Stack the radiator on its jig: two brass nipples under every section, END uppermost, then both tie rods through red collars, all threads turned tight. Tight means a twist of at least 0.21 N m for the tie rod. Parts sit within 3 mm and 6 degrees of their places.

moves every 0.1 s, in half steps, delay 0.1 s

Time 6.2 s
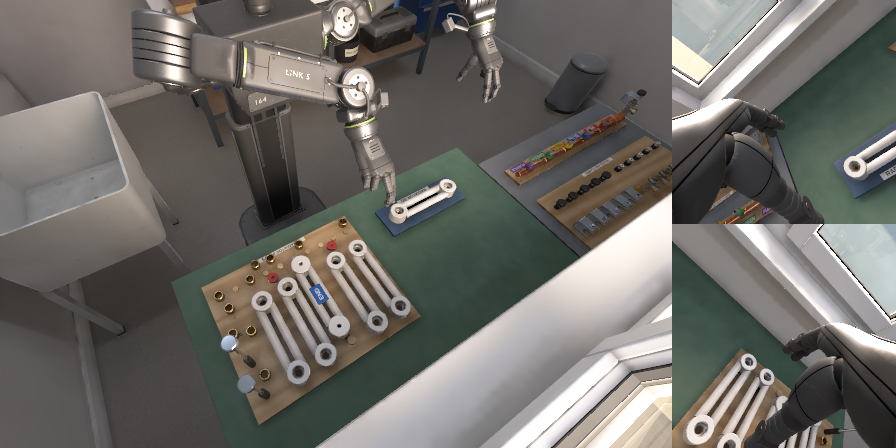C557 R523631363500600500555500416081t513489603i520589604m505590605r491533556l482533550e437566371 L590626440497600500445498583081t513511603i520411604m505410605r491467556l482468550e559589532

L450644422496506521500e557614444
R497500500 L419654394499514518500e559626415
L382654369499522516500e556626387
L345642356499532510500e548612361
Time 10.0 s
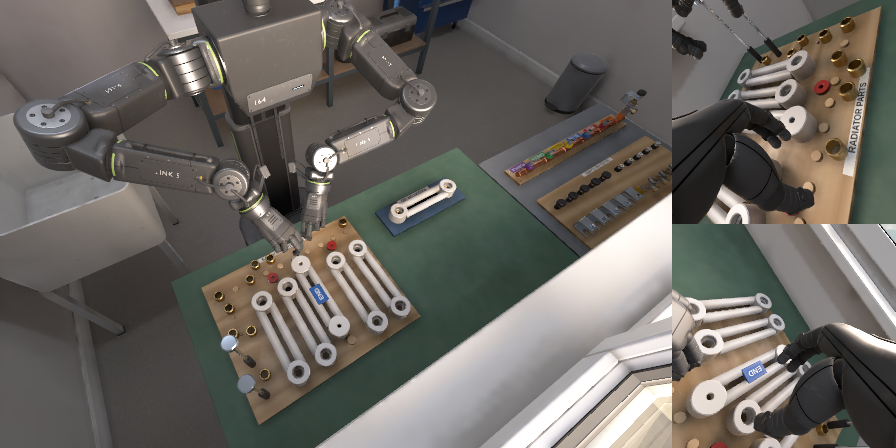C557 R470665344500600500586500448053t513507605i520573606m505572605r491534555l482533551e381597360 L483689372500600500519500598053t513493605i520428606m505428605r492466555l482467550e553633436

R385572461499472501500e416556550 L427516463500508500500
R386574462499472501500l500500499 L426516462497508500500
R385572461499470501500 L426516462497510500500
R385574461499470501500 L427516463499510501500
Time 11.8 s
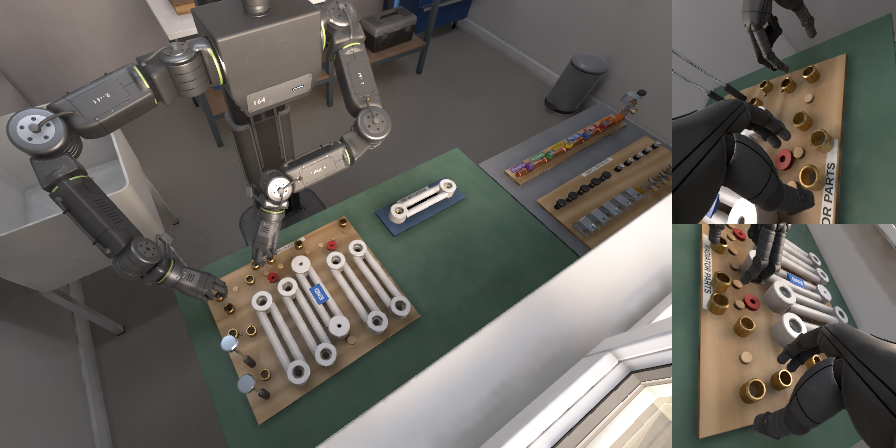C557 R423696328500600500599500486054t513506605i520573606m505572605r492534556l482533550e358613375 L455696356500600500531500595053t513494605i520428606m505428605r492466555l482468550e524644422

R501496504
R501496504
hold
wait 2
R507524504t500504500i500497500m500495500 L504524504t500496500i500504500m500505500e493528513
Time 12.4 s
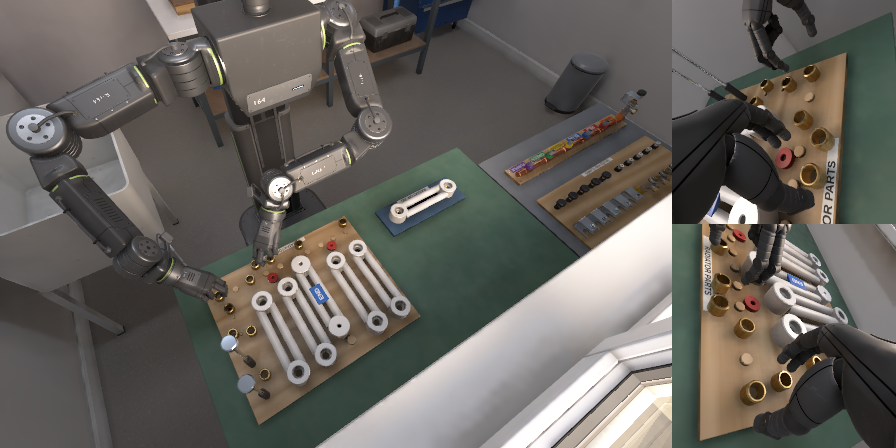C557 R423695328500600500599500486054t513506605i520573606m505572605r492534556l482533550e357613376 L455696357500600500531500595053t513494605i520428606m505428605r492466555l482468550e525644422

R513550504 L510550504e489546523
R513566504t500504500i500497500m500495500 L511566505t500496500m500505500
R506560503499500501500t500504500i500496500m500495500 L507560504t500496500i500504500m500505500
R503540503t500504500i500496500m500495500 L503540503t500496500i500505500m500505500
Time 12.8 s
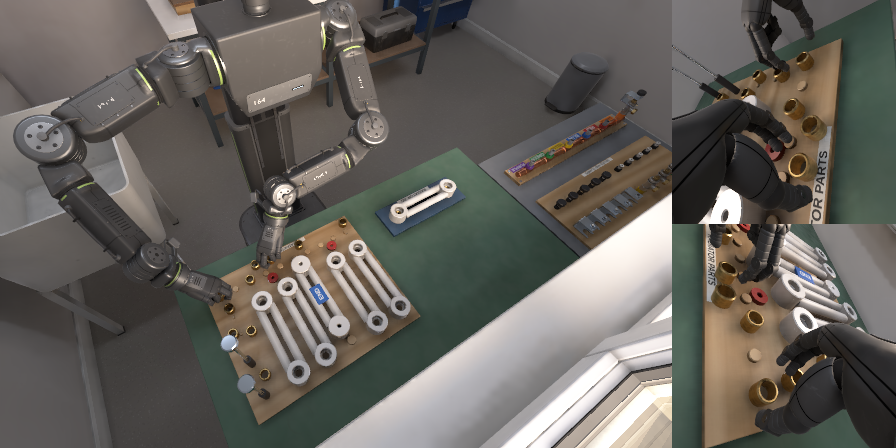C557 R425703328500600500599500486046t513510605i520570606m505567605r492534556l482533550e361614372 L457703357500600500531500595045t513490605i520432606m505433605r492466555l482468550e524649425

Rt500504500i500496500m500495500 Lt500496500i500505500m500505500
R500504503500500500500t500504500i500495500m500495500 Lt500496500i500506500m500505500
Rt500504500i500495500m500495500 Lt500496500i500506500m500505500
Rt500504500i500494500m500495500 Lt500496500i500506500m500505500
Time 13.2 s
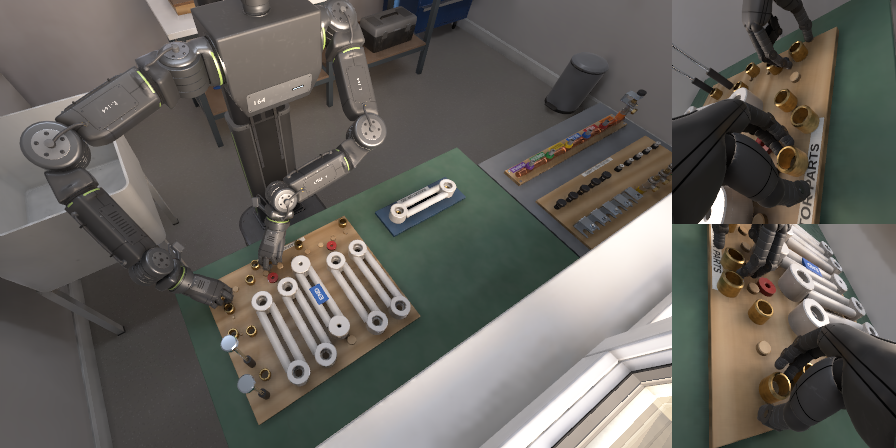C557 R425707328500600500599500486035t513515605i520564606m505561605r492534556l482533550e363616371 L457707357501600500531500595033t513485605i520439606m505439605r492466555l482468550e523652426

Rt500504500i500494500m500495500 Lt500495500i500507500m500505500
Rt500505500i500494500m500495500 Lt500495500i500507500m500505500
Rt500505500i500493500m500495500 Lt500495500i500507500m500505500
Rt500505500i500493500m500495500 Lt500499500i500502500m500505500
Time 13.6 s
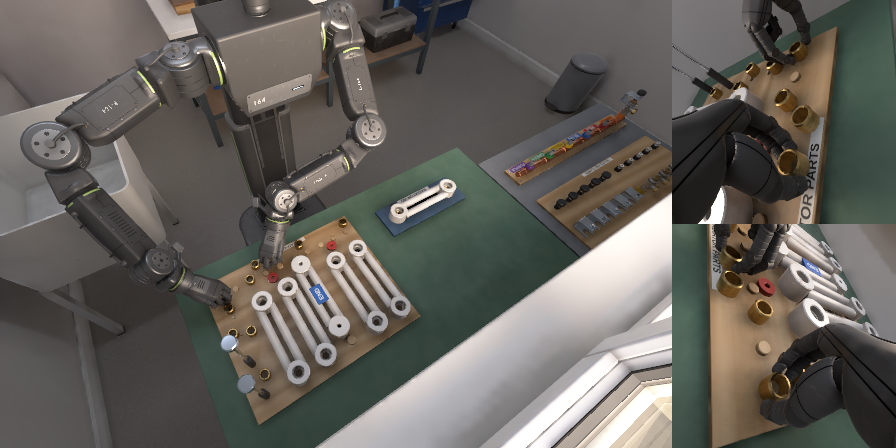C557 R425707328500600500599500486023t513520605i520557606m505555606r492534556l482533550e363616371 L457707357500600500531500595022t513481605i520446606m505446605r492466555l482468550e523652426

Rt499500500i500493500m500499500 Li500501499m500506500
Rt500506498i500496498m500497498r500500499 Lt500493498i499505498m500502499
R500494503t501512496i499495497m500495497r500500497l501501498 L501494504t501487497i499508498m500502498r500499499l501499498
R500474503t502515496i499494497m500494497 L501472504t501485496i499508498m500503497r500500497
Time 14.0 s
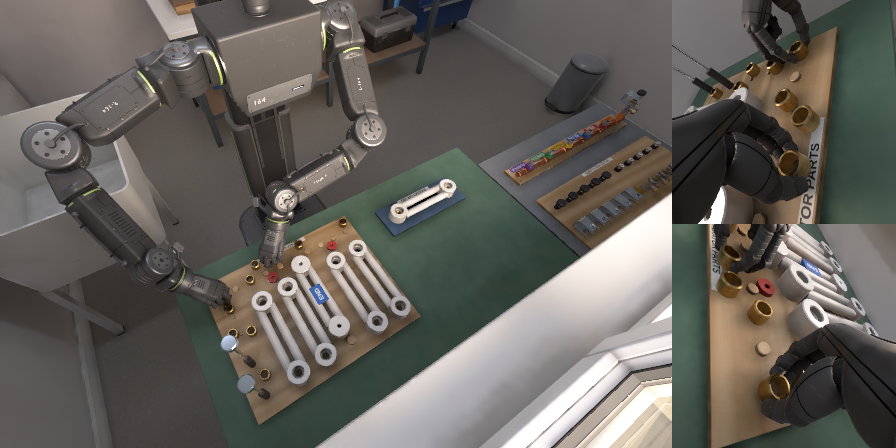C557 R425707328500600500599500486020t513520605i520553606m505553605r492534555l482533550e363616371 L457707357500600500531500595020t513481605i520447606m505448606r492466555l482468550e523652426

R507448507t501511497i499495498m500495498l501500498 L509446508t501487497l501500498
R533432521t501511498i499494499r500500498l500500498 L539430521500496500500r500500498l500500498
R563428538499498501500r500500498 L573428537500492500500i498509498r500500498l500500498e578472520
R593444553r500500498l500500498 L603446552501486501500t502486497i498510497m500505499r500500498l500500498e601470536
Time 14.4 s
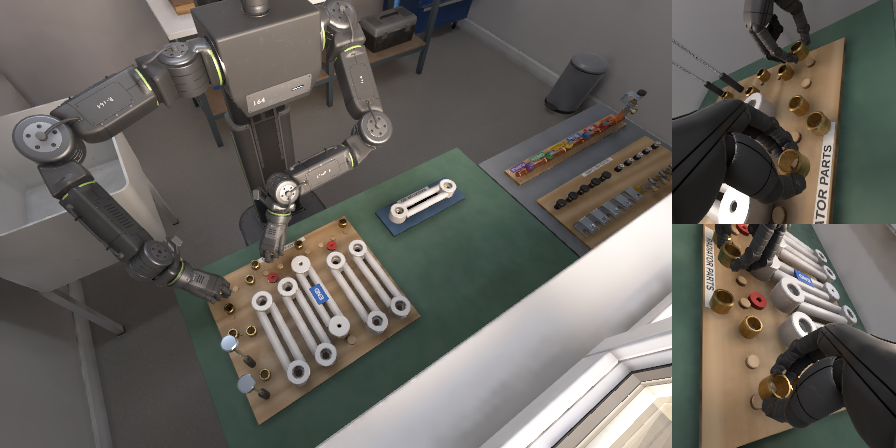C557 R428699330500600500599500486019t513522604i521554605m505553605r492534552l482533547e361614372 L460699358500600500530500596019t512479604i521447606m505448605r492466552l482467547e526650426

R610462562500496500500t502513497i498493498m500494498r500500498e529494475 L621462559501482501500t502485496m500505498r500500498l500500498e608472552
R617480566t502515496r500500498l500501498 L628478563501480501500t502483496i498511496m500506498r500500498e606478566
R620488569501496499500i498492497m500493497r500500498 L630486564501478499500r500500498l500499498e600484577
R620490569r500501498l500501498 L631490566501478499500t503483496r500499498e594484587
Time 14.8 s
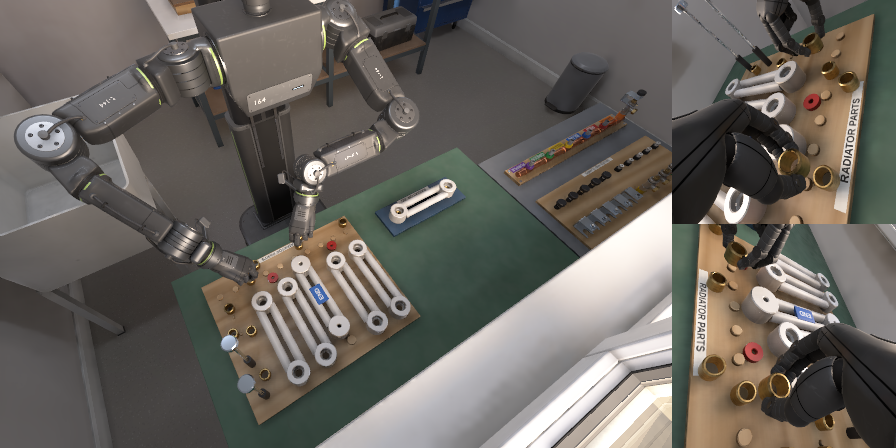C557 R446693339499600500599501488019t513522605i520554606m505553605r492534550l482534545e364612369 L480693368500600500520500598018t512479604i520448606m506449605r492467550l482467545e544645434

R621492570499496499500r500501498 L631490566501478499500e587484595
R621492570499496499500 L633492567500480500500e581478600
R621494570 L633492567500480500500e573482609
R620492569501498499500 L631492566500480500500e563480613
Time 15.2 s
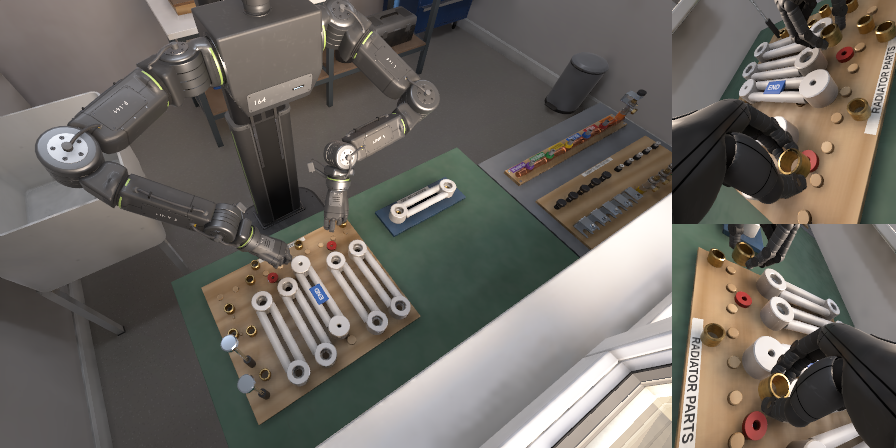C557 R467692350499600500600501491019t513522605i520554605m506552605r492535548l482535543e377612361 L502691378500600499507501600018t513479605i520448606m506449605r492466548l482466544e559643450

R620492569501498499500 L631494566503480500500r500499499l500499499
R620492569 L631496566503480500500
R620494569500496497500 L631494566501482499500
R620494569 L630494564500480500500
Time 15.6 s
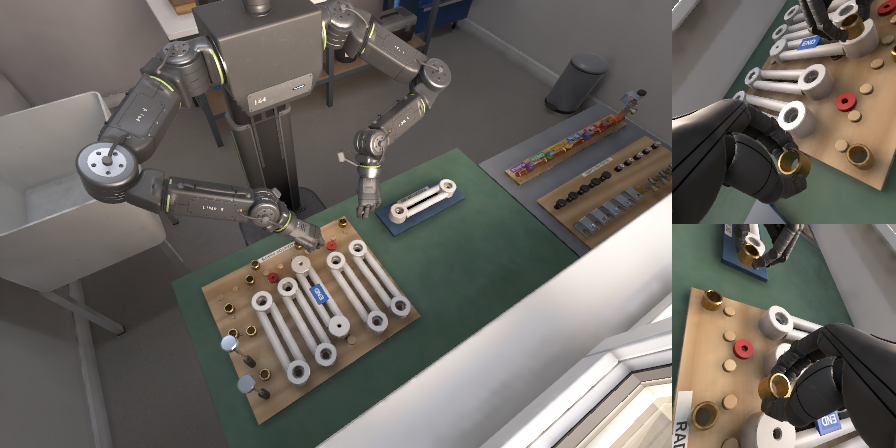C557 R487691361499600500600501492019t513522605i520554605m506552605r492535548l482535543e395615354 L524690389500600500496500600018t513479605i520448606m506449605r492465547l482465543e570639470

R620494569499496499500 L630494564500480500500
R619494567 L630496564500480500500
R619492567499496499500e626516510 L630496564500480497500
R619492567e626512519 L630498564501480499500e504452585
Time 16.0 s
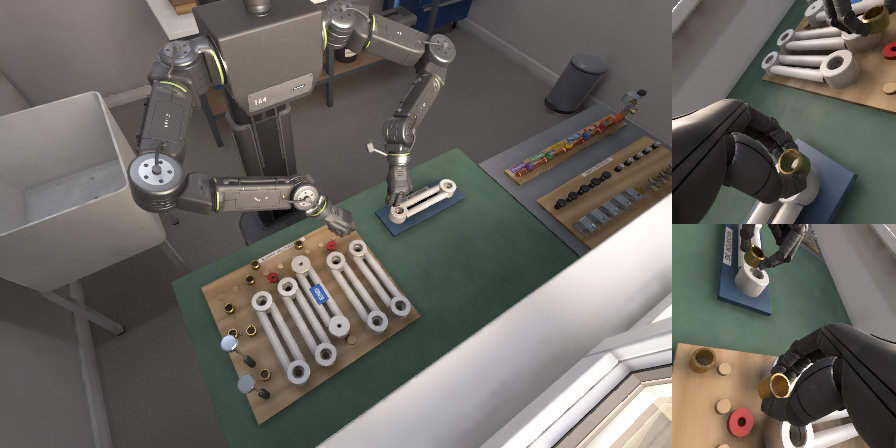C557 R508691373499600500600501495019t513522605i520554605m506552605r492535548l482535543e415620353 L547690400499600500485500599018t513479605i520448606m506449605r492465547l482465543e574632489

R617494566501496499500e625510529 L628498563500480500500e500454575
R617494566e622512537 L628496563500480500500
R619494564e621512547 L628496563499480499500
R617494566499496499500e620514557 L628496563500480497500
